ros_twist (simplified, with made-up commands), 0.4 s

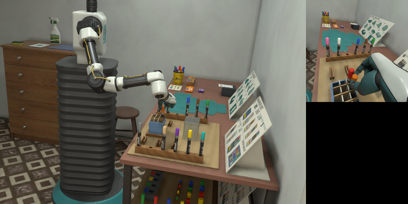R 454 -300 166, -18 44 -88, 73 66 18, 6, tips 16 32 125, 16 61 125, 7 45 62, -10 42 56, -22 41 51. Base. Camera 411 -1879 731, -1 95 -32, 100 3 7

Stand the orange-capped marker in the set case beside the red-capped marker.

twist: {linear: {x: 0.004, y: -0.017, z: 0.056}, angular: {x: 0.00, y: 0.00, z: -0.08}}
gripper: {position: 0.016}
thumb: {thumb_x: -0.002, thumb_y: -0.018, thumb_z: 0.000}
index: {index_x: -0.001, index_y: 0.019, index_z: 0.001}
middle: {middle_x: 0.000, middle_y: -0.005, middle_z: 0.015}
ring: {ring_x: 0.000, ring_y: -0.006, ring_z: 0.011}
little: {little_x: -0.001, little_y: -0.004, little_z: 0.009}
cmd_vel: {linear: {x: 0.000, y: 0.000}, angular: {z: 0.000}}
